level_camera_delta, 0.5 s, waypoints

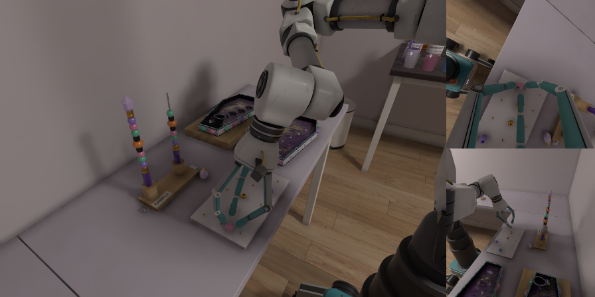R 7 443 373, -30 95 -13, -78 -16 61, 24, tips 0 -19 200, 16 9 199, -16 10 199. Camera 492, -2 57 82, 100 3 0

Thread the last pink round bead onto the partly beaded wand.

R499508503498478503499t500500500i500500500m501499500
